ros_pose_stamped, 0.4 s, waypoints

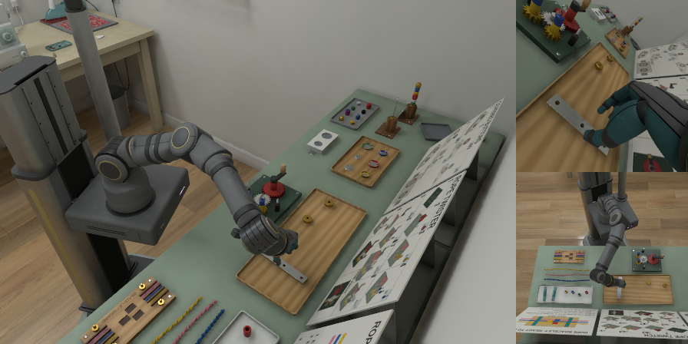R 563 -138 54, 1 2 -100, 48 87 2, 20, tips 13 17 104, 13 61 105, 5 37 62. Base. Camera 629 -724 826, -17 74 -65, 97 23 0
pose: {position: {x: 0.5626, y: -0.1377, z: 0.0544}, orientation: {x: 0.250, y: 0.968, z: 0.009, w: 0.002}}
gripper: {position: 0.0196}
thumb: {thumb_x: 0.0126, thumb_y: 0.0169, thumb_z: 0.1045}
index: {index_x: 0.0127, index_y: 0.0613, index_z: 0.1053}
middle: {middle_x: 0.0055, middle_y: 0.0369, middle_z: 0.0619}
base: {forward: 0.0000, left: 0.0000, turn_left: 0.000}

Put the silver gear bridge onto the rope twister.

pose: {position: {x: 0.5638, y: -0.1351, z: 0.0143}, orientation: {x: 0.250, y: 0.968, z: 0.009, w: 0.002}}
thumb: {thumb_x: 0.0127, thumb_y: 0.0167, thumb_z: 0.1045}
index: {index_x: 0.0127, index_y: 0.0614, index_z: 0.1053}
middle: {middle_x: 0.0055, middle_y: 0.0365, middle_z: 0.0618}
base: {forward: 0.0001, left: -0.0001, turn_left: 0.000}
